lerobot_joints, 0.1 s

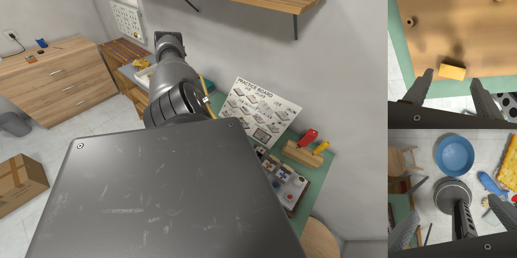R joints 167 61 -135 140 -83 40 -162, 310 -400 544, 0 0 -100, -64 -76 0, 110. L joints 35 89 -131 92 6 -2 -72, 50 654 65, 0 0 -100, 30 -95 0, 60. Torso joints 935. Base. Head 80 52. Camera 64 74 823, 11 60 -79, 98 -17 0
{"right_j1.pos": 166.5, "right_j2.pos": 60.6, "right_j3.pos": -135.3, "right_j4.pos": 140.2, "right_j5.pos": -83.3, "right_j6.pos": 39.8, "right_j7.pos": -162.2, "right_grip.pos": 100, "left_j1.pos": 35.2, "left_j2.pos": 88.9, "left_j3.pos": -130.7, "left_j4.pos": 91.8, "left_j5.pos": 5.7, "left_j6.pos": -2.4, "left_j7.pos": -72.1, "left_grip.pos": 54, "t1.pos": 934.7, "forward.pos": 0.0, "left.pos": 0.0, "turn_left.pos": 0.0, "pan.pos": 79.9, "tilt.pos": 52.2}

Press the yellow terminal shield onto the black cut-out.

{"right_j1.pos": 166.4, "right_j2.pos": 60.5, "right_j3.pos": -135.2, "right_j4.pos": 140.1, "right_j5.pos": -83.1, "right_j6.pos": 39.8, "right_j7.pos": -162.1, "right_grip.pos": 100, "left_j1.pos": 34.9, "left_j2.pos": 88.2, "left_j3.pos": -130.8, "left_j4.pos": 91.1, "left_j5.pos": 6.2, "left_j6.pos": -2.4, "left_j7.pos": -71.9, "left_grip.pos": 54, "t1.pos": 934.5, "forward.pos": 0.0, "left.pos": 0.1, "turn_left.pos": 0.0, "pan.pos": 79.9, "tilt.pos": 52.2}
